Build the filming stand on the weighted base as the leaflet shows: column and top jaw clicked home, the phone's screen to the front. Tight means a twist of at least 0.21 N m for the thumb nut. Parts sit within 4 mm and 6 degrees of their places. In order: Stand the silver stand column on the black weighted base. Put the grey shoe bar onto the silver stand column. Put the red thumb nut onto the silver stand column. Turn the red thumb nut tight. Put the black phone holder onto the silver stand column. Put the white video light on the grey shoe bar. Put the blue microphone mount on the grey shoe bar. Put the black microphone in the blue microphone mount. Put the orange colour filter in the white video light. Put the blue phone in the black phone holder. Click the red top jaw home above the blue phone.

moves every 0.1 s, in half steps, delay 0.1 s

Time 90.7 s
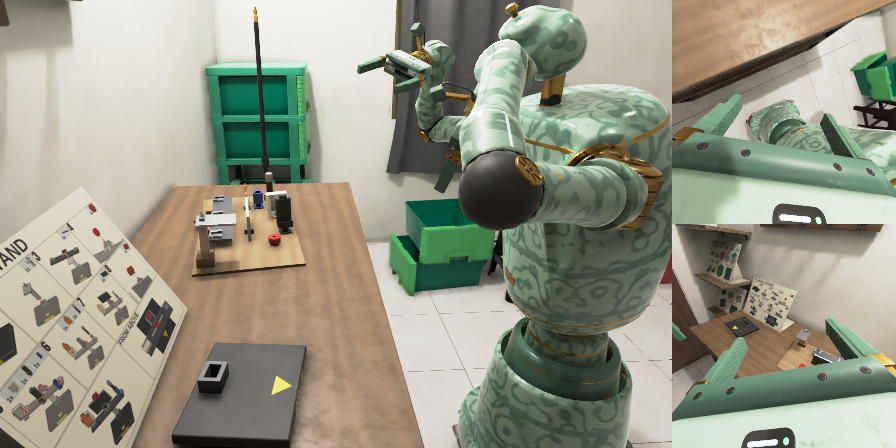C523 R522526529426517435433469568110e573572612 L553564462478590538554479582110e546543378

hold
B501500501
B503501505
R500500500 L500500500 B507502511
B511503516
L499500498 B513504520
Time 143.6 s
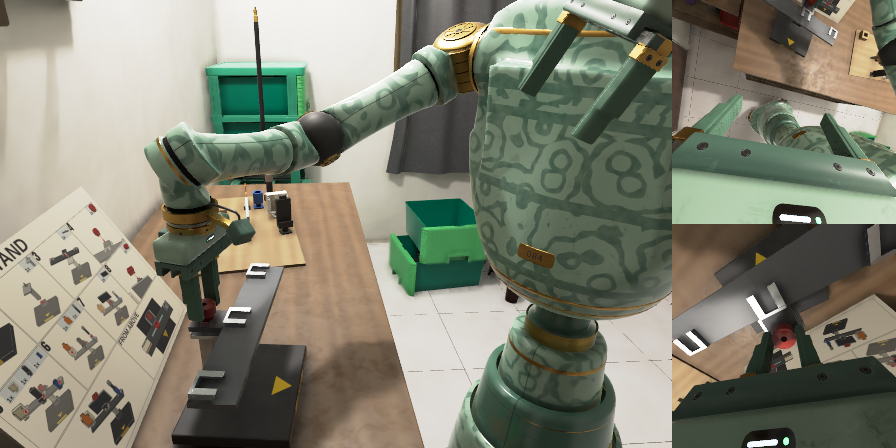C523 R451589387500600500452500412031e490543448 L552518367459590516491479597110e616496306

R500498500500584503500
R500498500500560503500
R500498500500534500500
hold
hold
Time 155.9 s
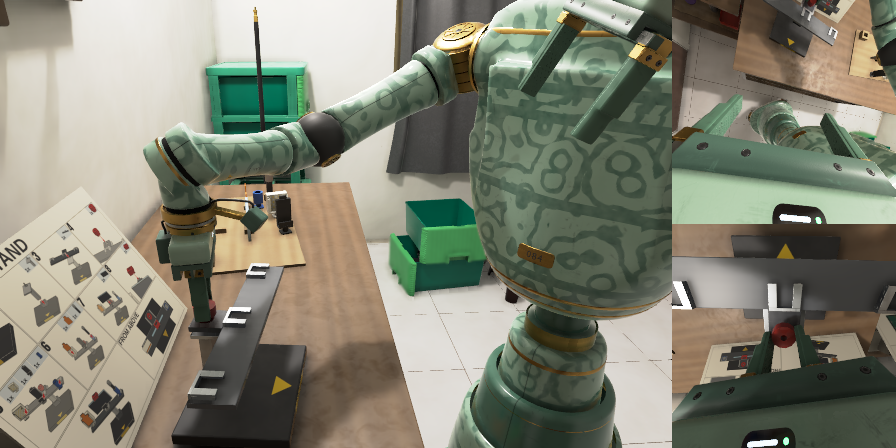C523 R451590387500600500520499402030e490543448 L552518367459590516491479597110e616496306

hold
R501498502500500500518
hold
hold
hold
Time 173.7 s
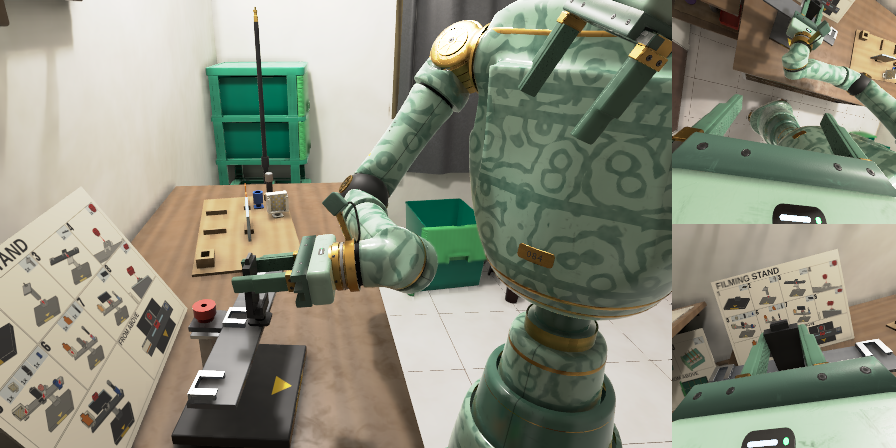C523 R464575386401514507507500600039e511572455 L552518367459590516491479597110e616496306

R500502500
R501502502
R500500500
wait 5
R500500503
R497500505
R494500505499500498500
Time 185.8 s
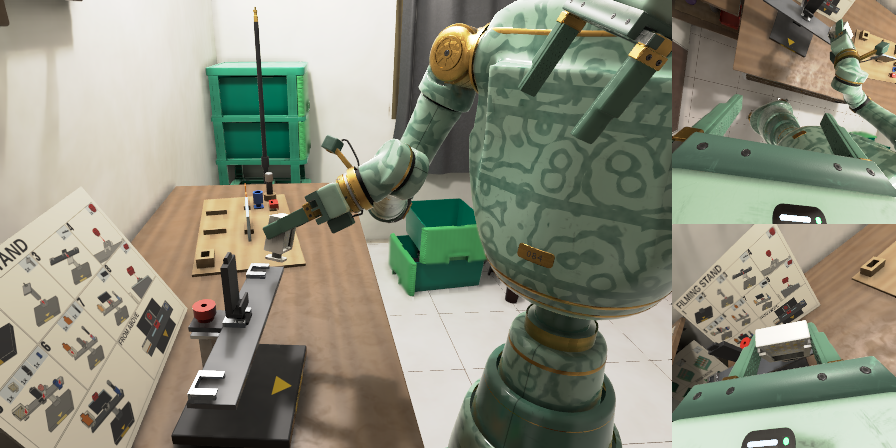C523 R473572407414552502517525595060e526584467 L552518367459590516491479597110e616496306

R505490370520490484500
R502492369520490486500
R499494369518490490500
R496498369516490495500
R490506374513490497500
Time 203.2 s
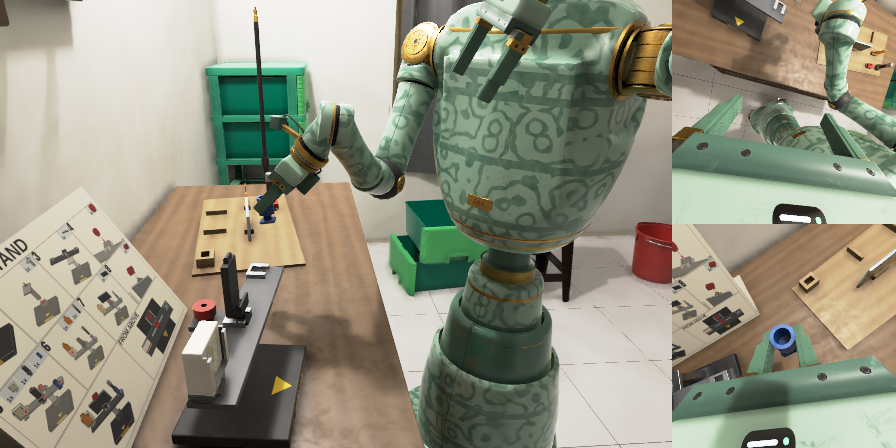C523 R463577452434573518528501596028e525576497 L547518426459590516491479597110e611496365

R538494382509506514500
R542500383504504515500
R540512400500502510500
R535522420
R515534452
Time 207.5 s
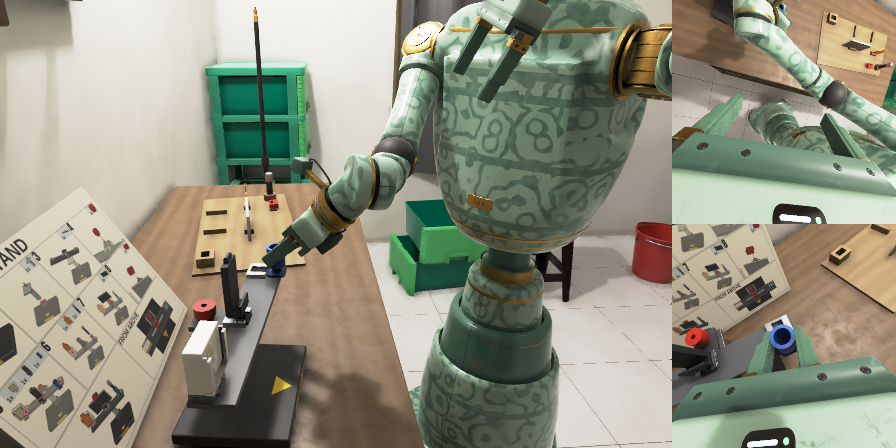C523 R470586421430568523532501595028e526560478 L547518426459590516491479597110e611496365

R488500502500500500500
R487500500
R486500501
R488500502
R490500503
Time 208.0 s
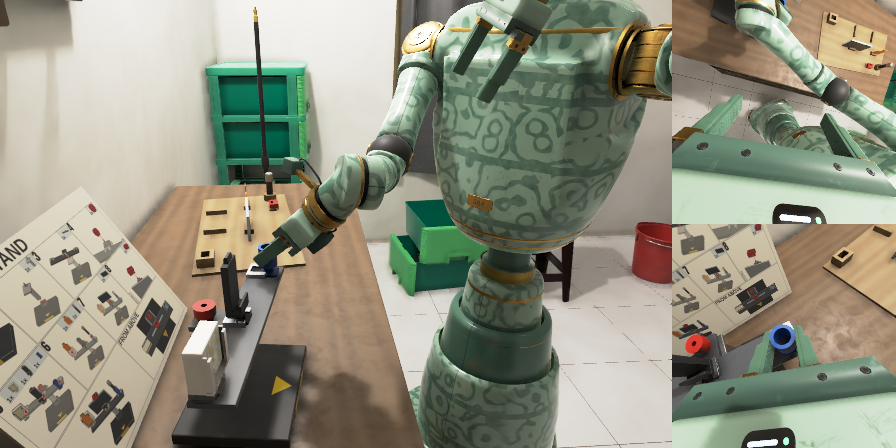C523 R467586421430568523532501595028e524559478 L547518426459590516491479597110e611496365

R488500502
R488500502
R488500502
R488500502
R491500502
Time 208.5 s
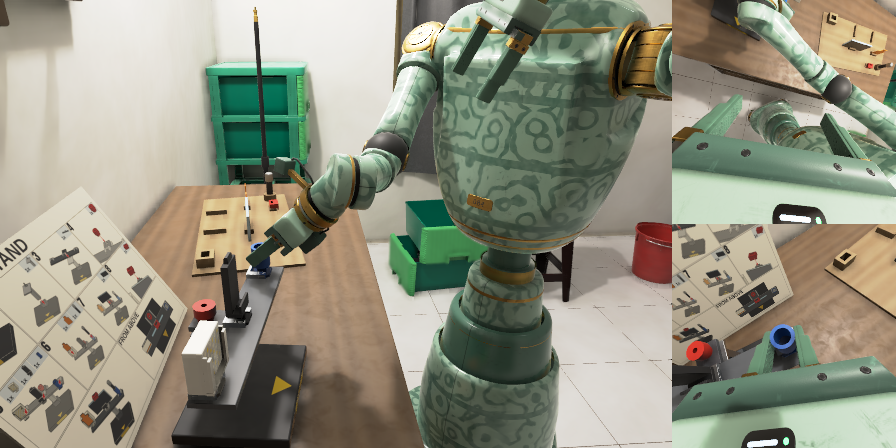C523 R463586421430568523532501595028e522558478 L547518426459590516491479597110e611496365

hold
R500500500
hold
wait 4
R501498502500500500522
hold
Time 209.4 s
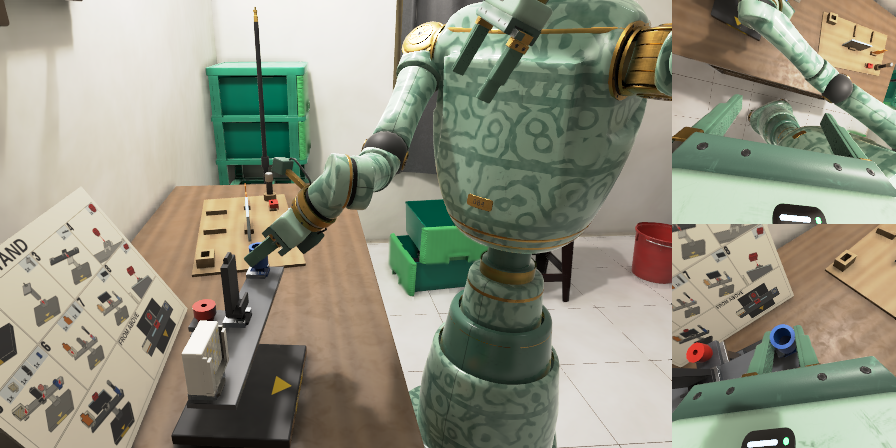C523 R463586421430568523532501595034e522558478 L547518426459590516491479597110e611496365

hold
hold
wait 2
R521480494
R538458490
R534440503
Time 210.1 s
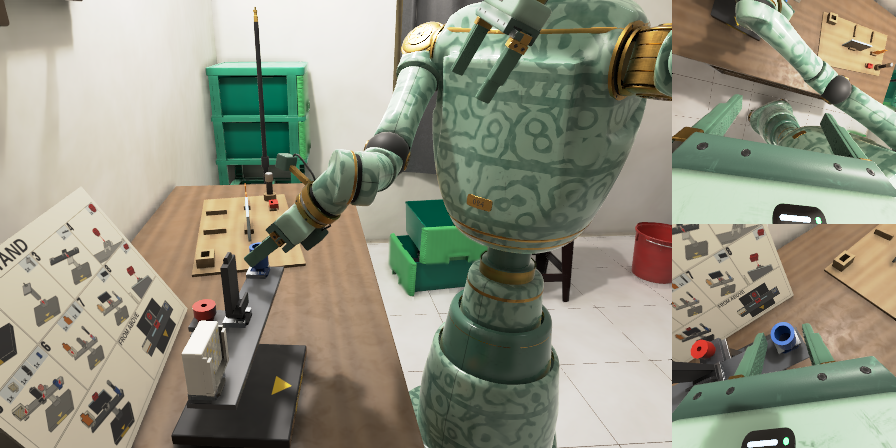C523 R467581420430568523532501595050e525558476 L547518426459590516491479597110e611496365

R510436528
R472452564
R442472596500504497495
R436486614497506497500
R442494622493510498500
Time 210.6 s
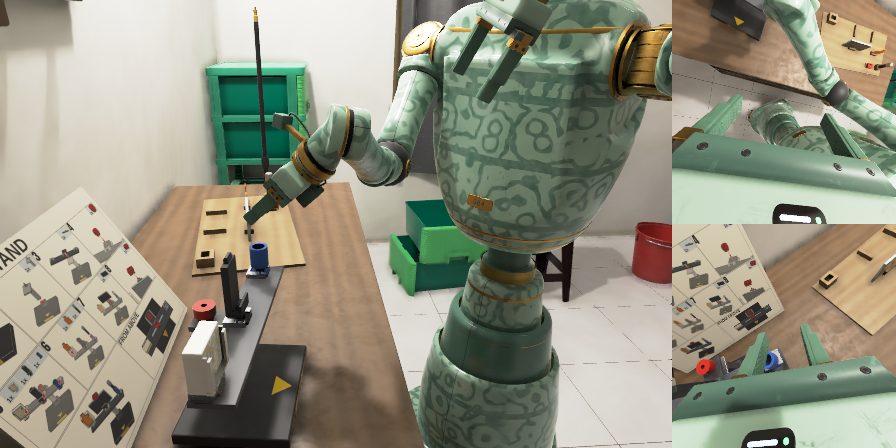C523 R460571438432569523534502594045e523566485 L547518426459590516491479597110e611496365

R455502625492512499500
R461508627489512499500e483544578
R467514627484512500500
R471516629484512503500
R477518630484512505500
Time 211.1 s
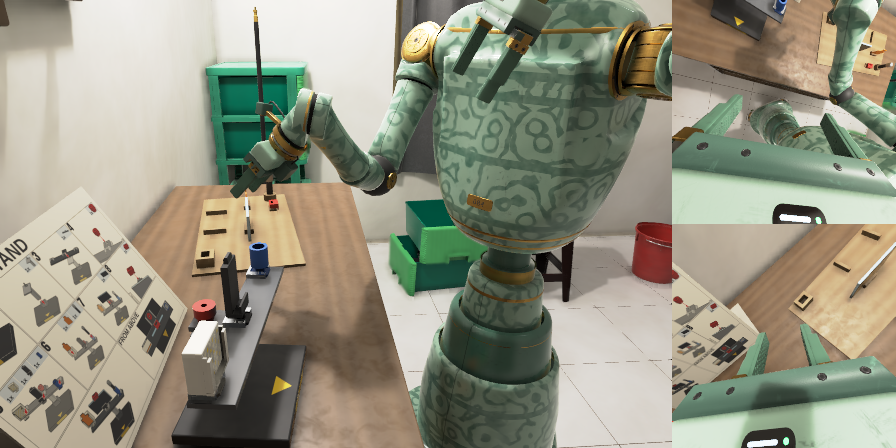C523 R449573472434573520543514589045e520579507 L547518426459590516491479597110e611496365

R482518630485514507500
R487520629488516507500
R491522631492518509500
R494524632499520508500
R496524635503522507500
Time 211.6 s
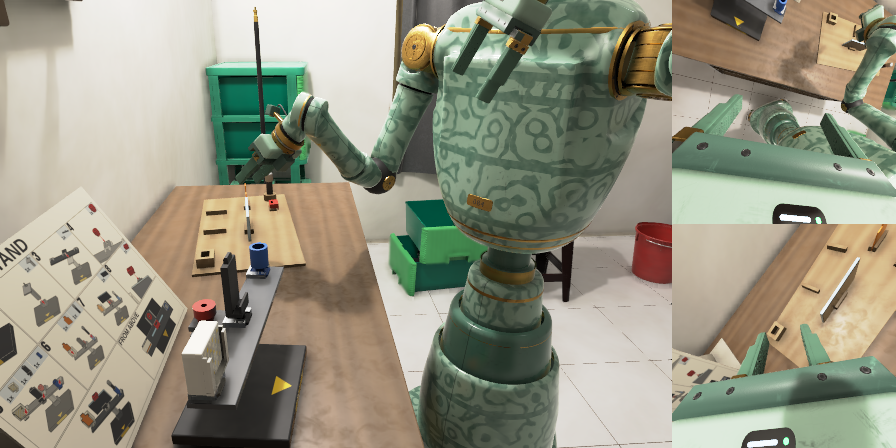C523 R446579508432569523554526580045e525586536 L547518426459590516491479597110e611496365

R501526634508524504500
R503526634512526498500e524494581
R506528634513526494500e521492570
R506530634516528492500e521490558
R507532636517528489500
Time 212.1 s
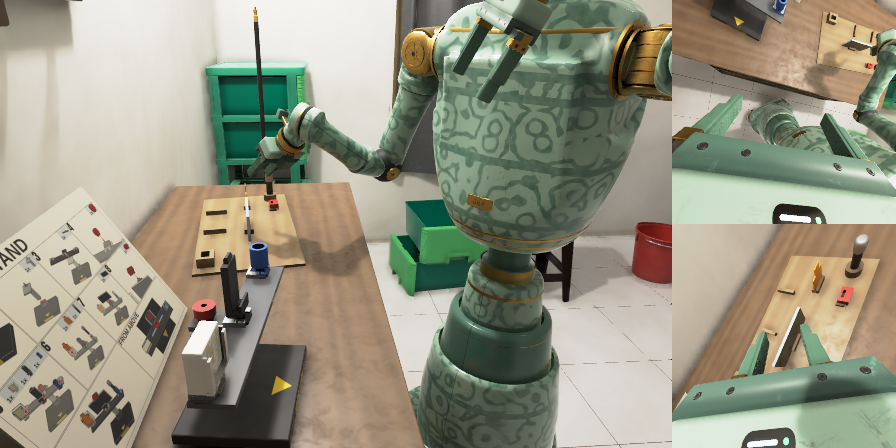C523 R446588548443567548574516566045e532584557 L547518426459590516491479597110e611496365

R508532633516528487500
R508534633513526487500
R504532628511524488500
R501532618510520490500
R498532602506516492500
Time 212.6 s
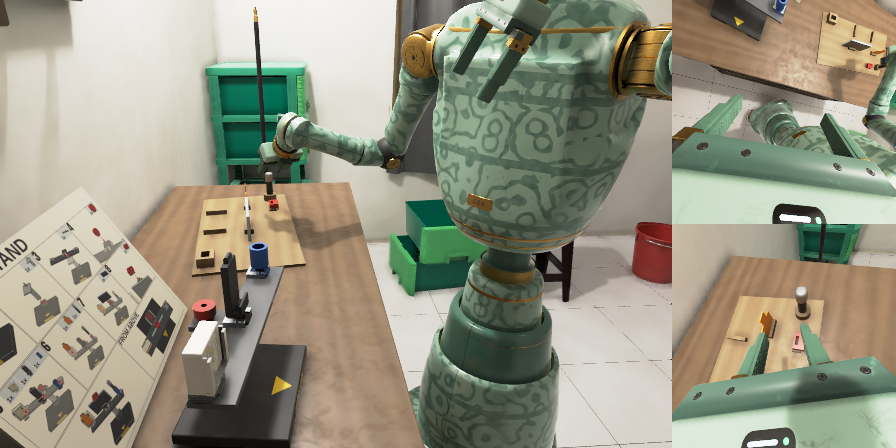C523 R447596580461566564586503551045e534579571 L547518426459590516491479597110e611496365

R497528575505510496500
R498524551503506497500
R499514527
hold
hold
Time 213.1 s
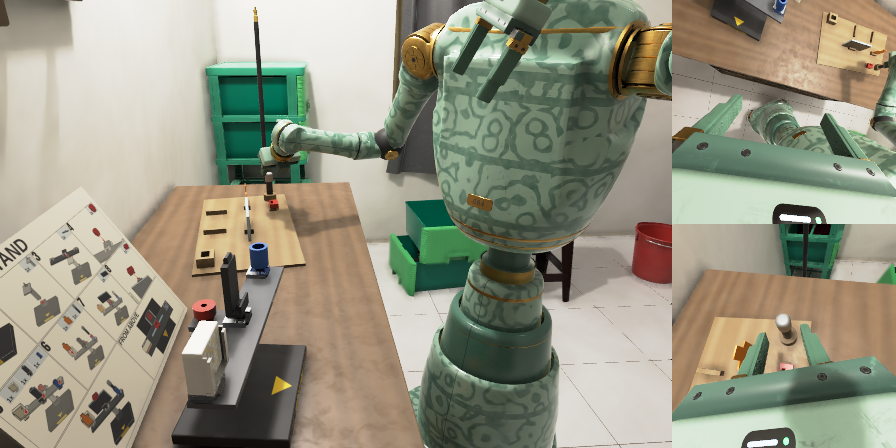C523 R446601592466566567589500546045e534576576 L547518426459590516491479597110e611496365

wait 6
R499500498
hold
hold
hold
R496512514
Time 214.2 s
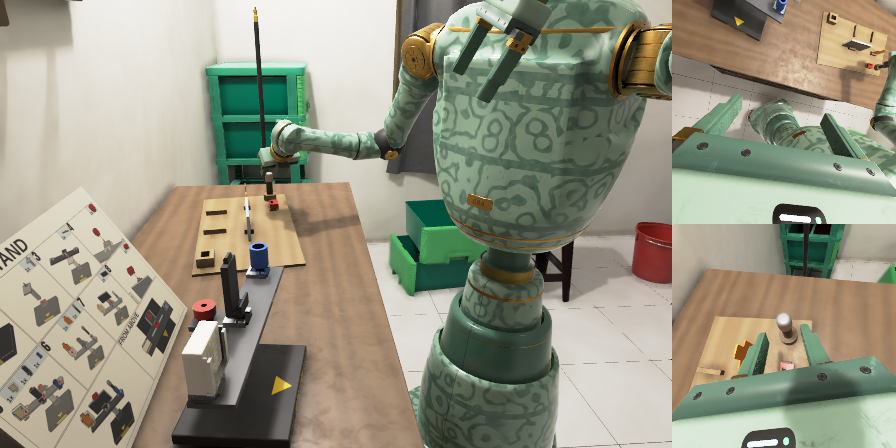C523 R446602592466566567589500546045e534576576 L547518426459590516491479597110e611496365

R489526527
R485532533
R486530530
R489522524
R493514516
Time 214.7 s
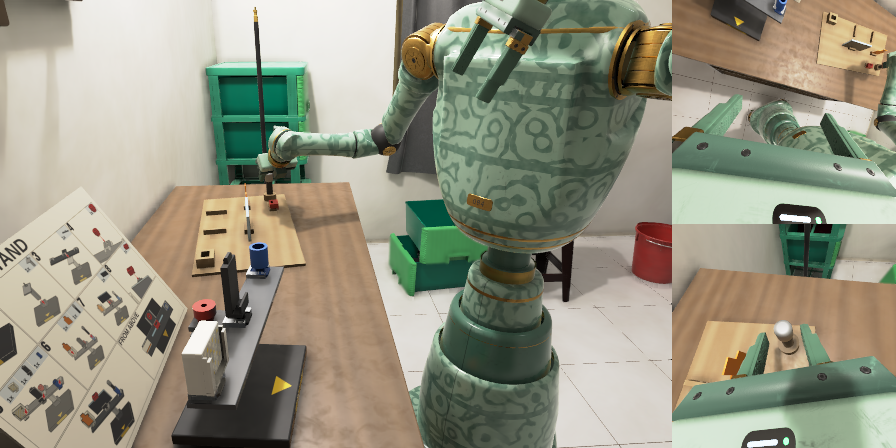C523 R443609599466566567589499546045e532572580 L547518427459590516491479597110e611496365

R496506508
hold
hold
R500500500500500500460
R500500500500500500460
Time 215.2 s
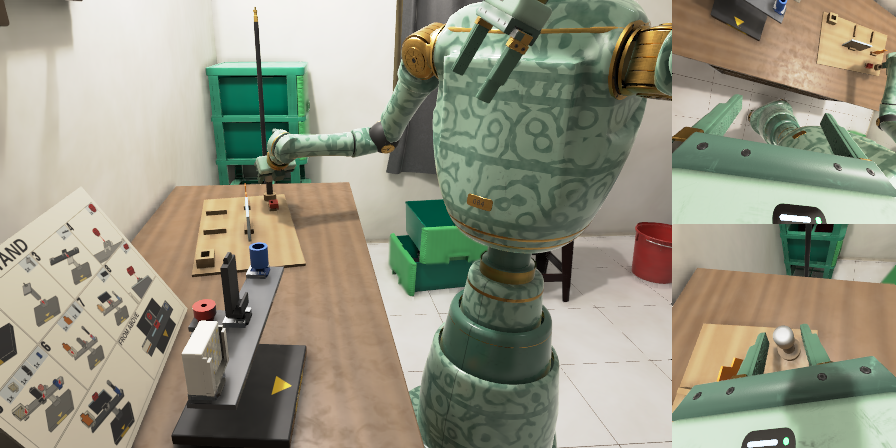C523 R442610600466566567589500546044e532572581 L547518426459590516491479597110e611496365

R500500500500500500470
hold
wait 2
R502482499
R502462499
R502450499
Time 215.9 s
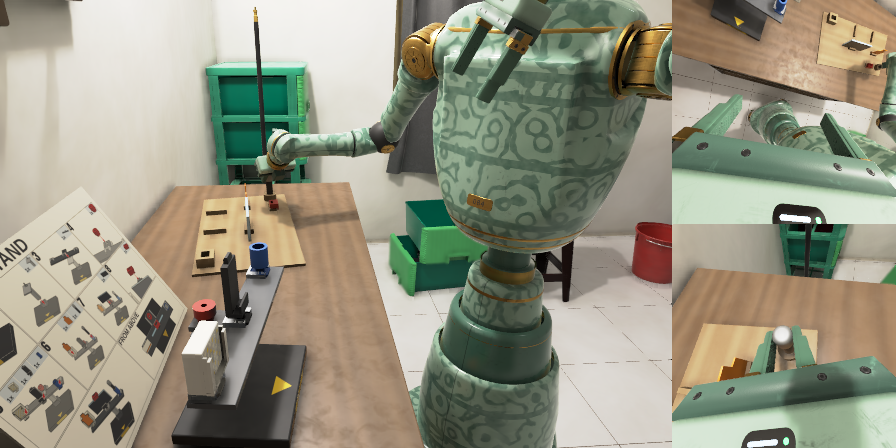C523 R442606600466566567589499546023e532572581 L547518427459590516491479597110e611496365

R501444492
R501436466500492500500
R498430437499484498500
R498432409497476500500
R499436388496468501500
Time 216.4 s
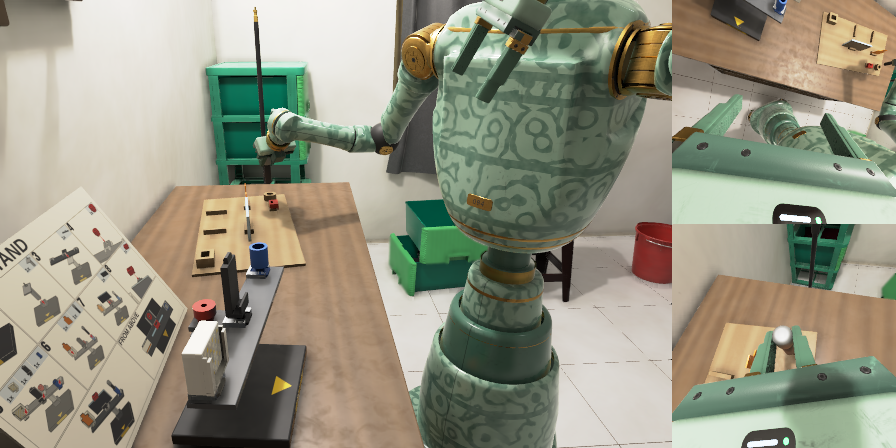C523 R442591590460566563584500554023e531574577 L547518427459590516491479597110e611496365

R501440378496462501500
R500446373494458502500e484510477
R502450369494454502500
R502454367494450502500
R504458363491448502500
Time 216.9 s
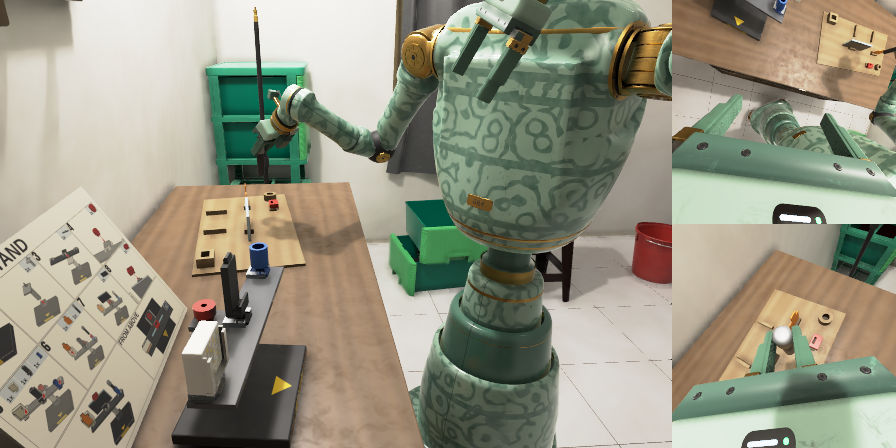C523 R443574553436567537554504584023e526577570 L547518426459590516491479597110e611496365

R506458361491446502500
R509460362494446502500
R512464359496446501500
R513466358496444501500
R515468357498444501500e452490459
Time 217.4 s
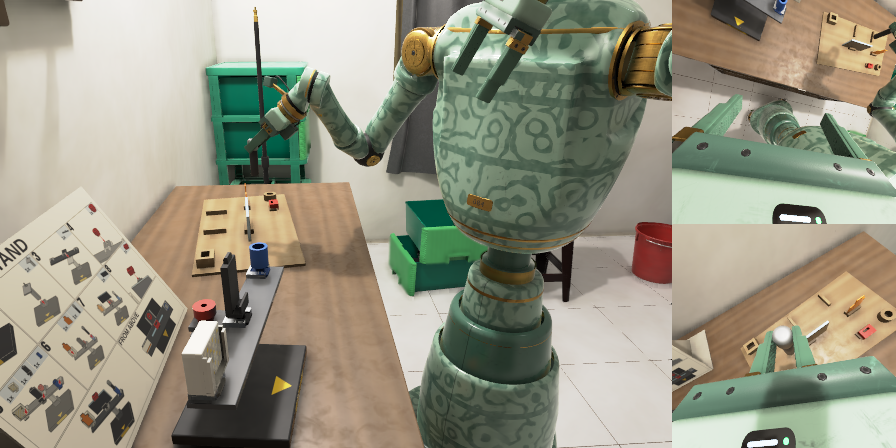C523 R445564519426567503512509599023e515576561 L547518426459590516491479597110e611496365

R519470358500446503500e452490451
R520472357501448502500e452486444
R522476359503450500500e455484439
R523478360503450500500e459482433
R526482360503450503500e463484429
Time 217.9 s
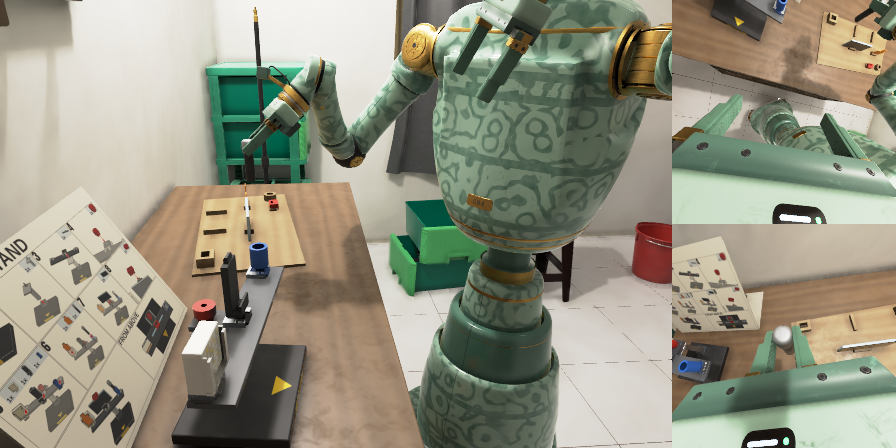C523 R451556477433566468461505592023e502572544 L547518426459590516491479597110e611496365

R528484361503454503500e469482427
R531486361503456503500e475480422
R533490363503458503500e482478421
R534498361503460503500e489478424
R534504367501464504500e496478429
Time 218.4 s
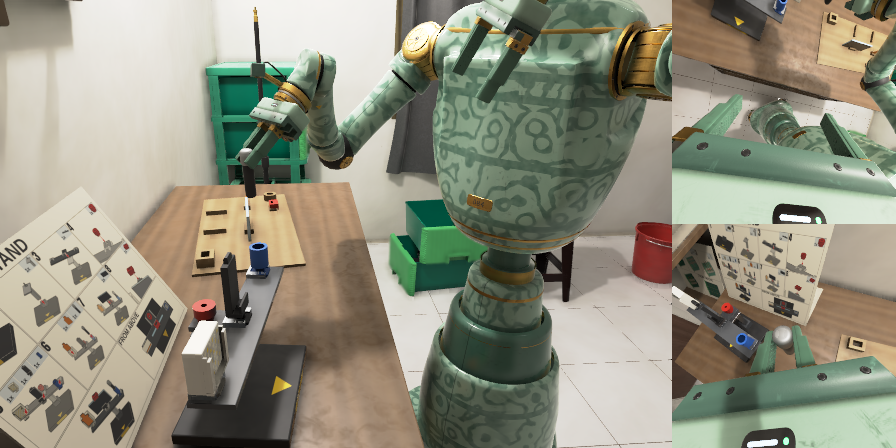C523 R458554444446566448431500572023e496567522 L547518426459590516491479597110e611496365

R535514381500470503500e502486439
R531524402500476503500e508492452
R519532438498484501500
R510536471
R505526491498498501500
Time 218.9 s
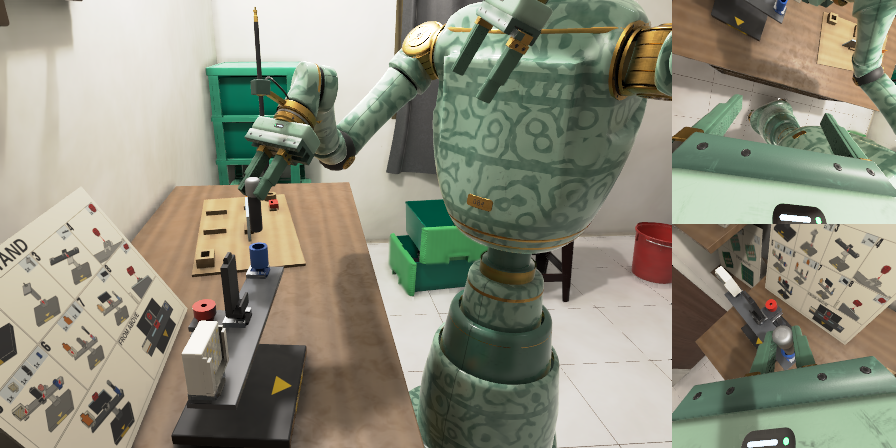C523 R465559419457566438417498556023e498565512 L547518426459590516491479597110e611496365

hold
hold
hold
hold
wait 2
R500500503499500498500
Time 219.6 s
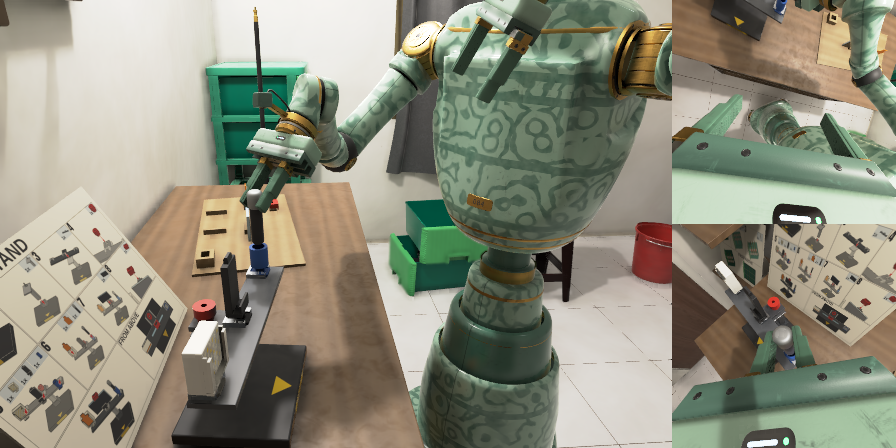C523 R465562418457565438417498555023e498566513 L547518426459590516491479597110e611496365

R499504506496500498500
R499506506496500498500
R498506504
R500508503499500498500
R501510502
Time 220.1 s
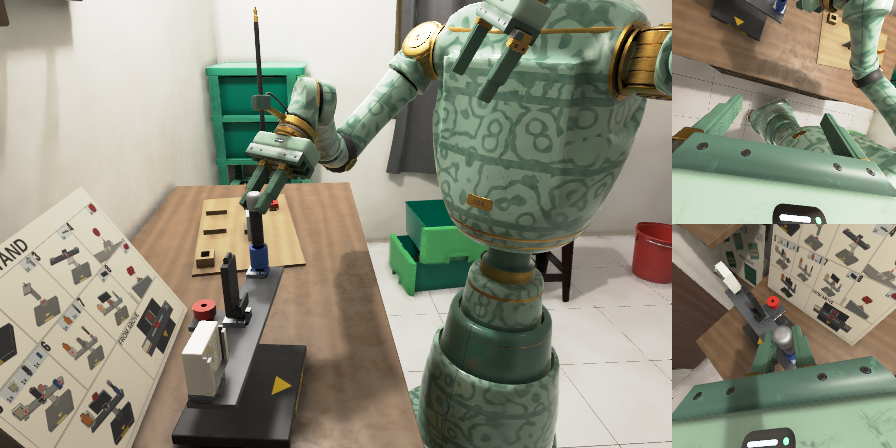C523 R464563419458565436417500555023e499567515 L547518426459590516491479597110e611496365

R501510502
R500510500
R500510500
R500508500
R501508502
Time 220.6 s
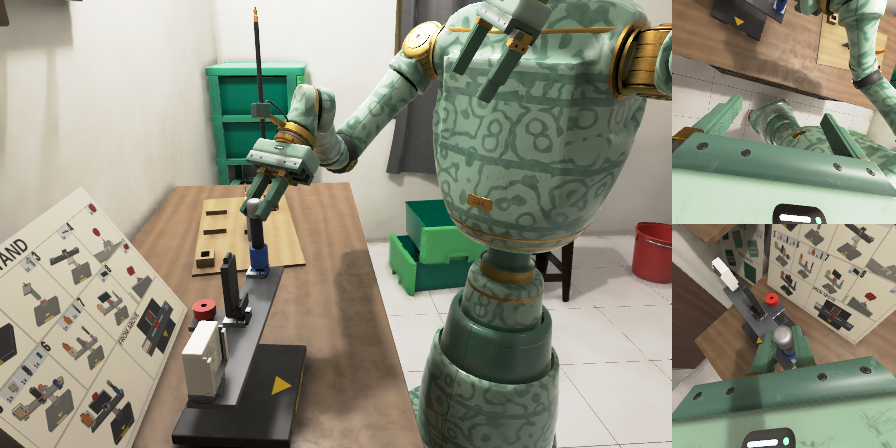C523 R464566419458565436417501555023e499568516 L547518426459590516491479597110e611496365

R501510502
R500510500
R500510500
R501510502
R503508500
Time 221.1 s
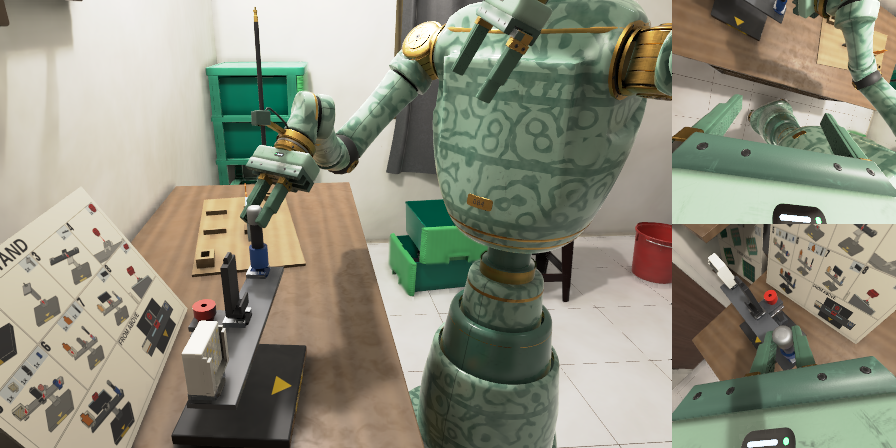C523 R464569419458565436417501556023e500568517 L547518426459590516491479597110e611496365

R503508500
R500508500
R500510500
R501510502
R501512502
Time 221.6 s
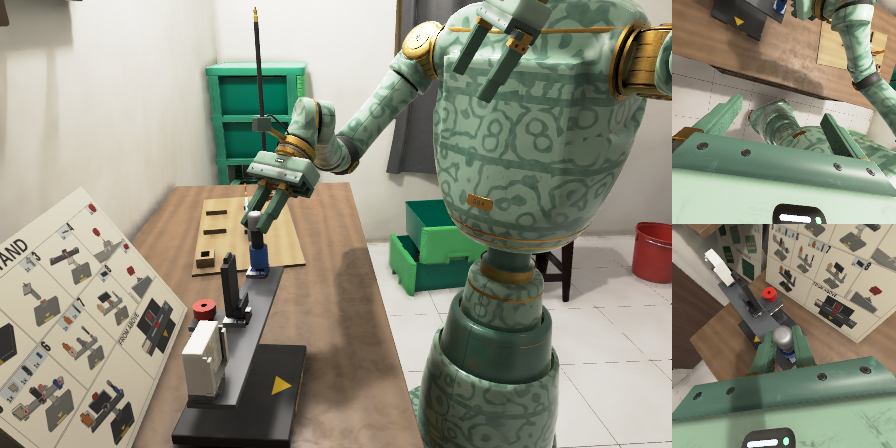C523 R464571419458564436417501556023e500569518 L547518427459590516491479597110e611496365

R500500500
hold
hold
hold
hold
hold
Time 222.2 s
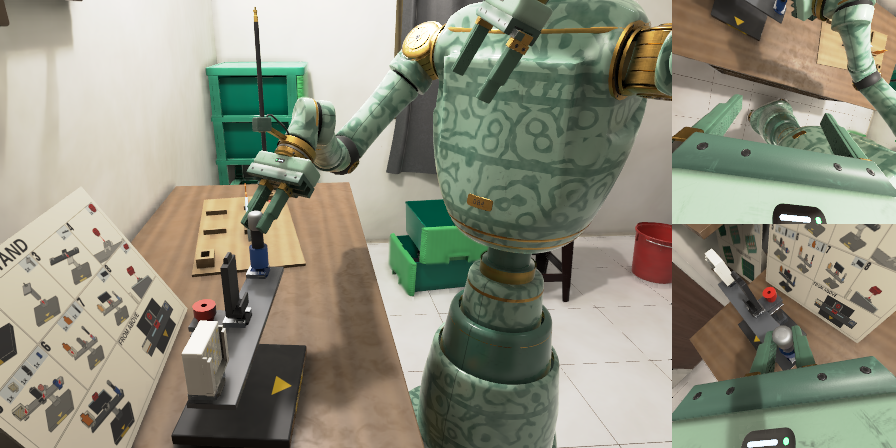C523 R464571419458564436417501556023e500569518 L547518426459590516491479597110e611496365

R500500500500500500522
R501500502
hold
hold
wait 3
R511482517
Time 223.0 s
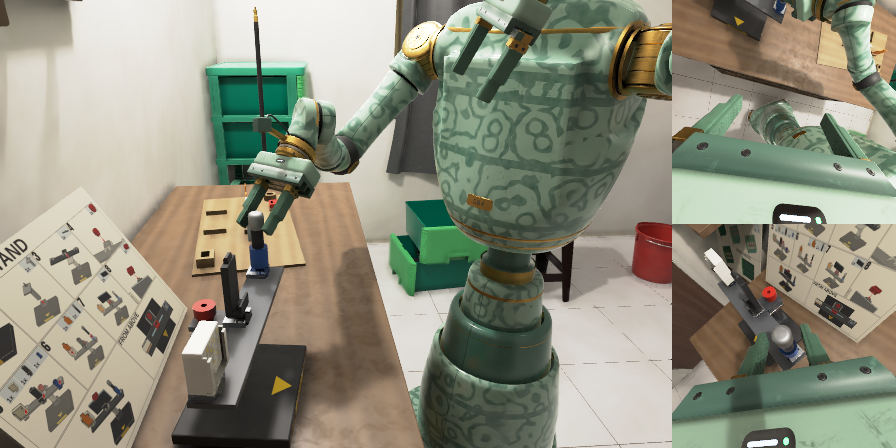C523 R464571419458564436417501556045e500569518 L547518426459590516491479597110e611496365

R523462538
R525454565500504500500
R518456586501508502500
R498478605504512505500e501510571
R474504620503516507500e509510596
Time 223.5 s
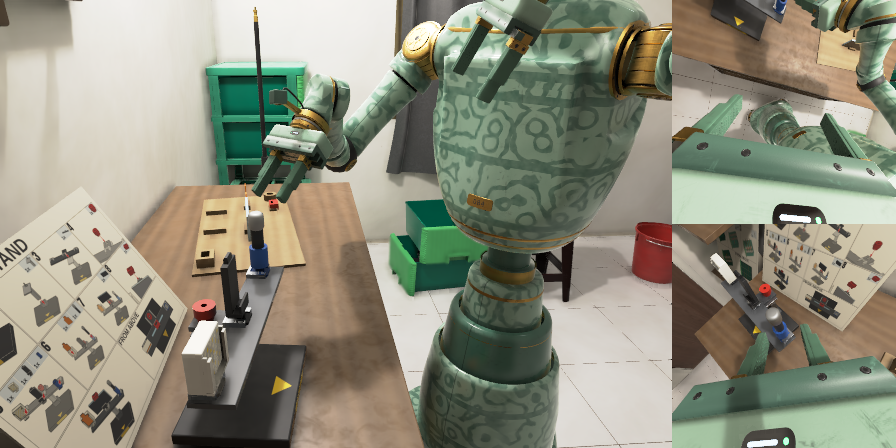C523 R469562438454564438420499560045e499570530 L547518426459590516491479597110e611496365

R462518624504520512500e514506610
R459524627506524513500e521500614
R460530628507526515500e528494614
R460530625507528518500e534488612
R461532627510530518500e537480606
